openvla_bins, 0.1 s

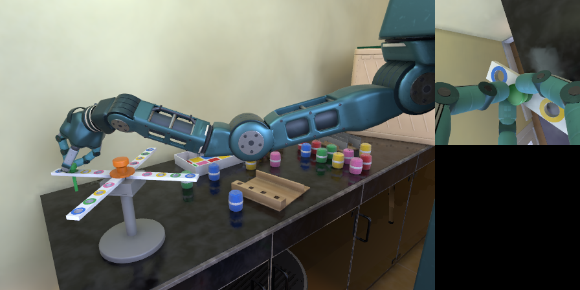R -372 42 705, -56 68 48, 74 67 -8, 12, tips 0 -7 146, 16 9 151, -15 9 151. Base. Camera 475, -4 -95 -32

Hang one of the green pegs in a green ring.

128 128 128 128 128 128 0 128 128 128 128 128 128 128 128 128 128 128 128
